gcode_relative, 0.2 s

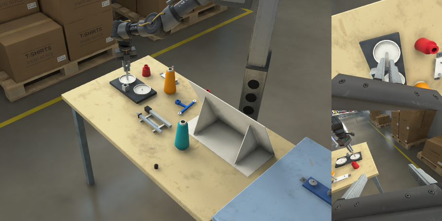R 461 -277 251, 69 58 -42, 67 -73 10, 110. L 564 235 96, 0 0 -100, -83 -55 0, 11. Camera -158 1782 1211, 23 -73 -64, -95 -31 1

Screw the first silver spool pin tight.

T2 G91 G1 X0.0 Y0.0 Z0.0 A0.0 B0.0 C0.0 S23.7
